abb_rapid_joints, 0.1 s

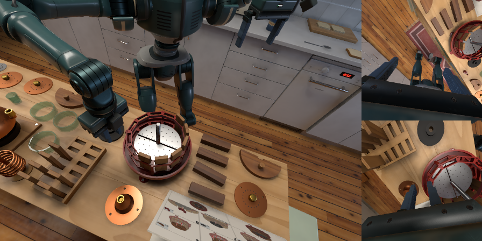R joints 110 56 -114 94 -80 83 -1, 483 -318 210, -1 -1 -100, -60 80 -1, 27. L joints 134 40 -103 104 -54 97 -117, 386 158 405, 0 0 -100, 0 -100 0, 110. Torso joints 420. Base. Camera 784 -262 653, -53 28 -80, 33 94 11
T_ROB_R: MoveAbsJ [110.2,55.6,-113.7,94.4,-79.5,83.2,-0.9], vmax, fine, tool0;
T_ROB_R: g_MoveTo 27.0;
T_ROB_L: MoveAbsJ [133.6,39.9,-103.5,104.1,-54.4,97.1,-117.5], vmax, fine, tool0;
T_ROB_L: g_MoveTo 110.0;
Set_torso [420.0];
Set_base [0.0,0.0,0.0];

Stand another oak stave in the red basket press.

T_ROB_R: MoveAbsJ [107.9,58.8,-113.7,88.2,-81.0,82.7,-13.3], vmax, fine, tool0;
